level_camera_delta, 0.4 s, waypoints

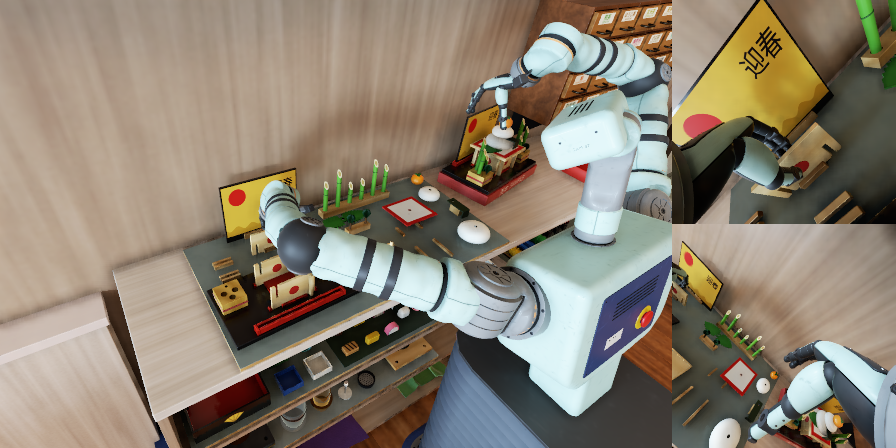R 368 375 895, 0 100 0, -53 0 85, 81, tips 13 -10 103, 18 89 104, 3 90 105. L -143 715 856, -1 100 2, 53 2 -85, 18, tips 13 -24 105, 20 -55 106, 6 -55 105. Base. Camera 1584, 3 62 78, 100 -5 0

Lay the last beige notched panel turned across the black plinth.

R500500500 L500500501500500500489t500494500i500506500m500505500 B500500500
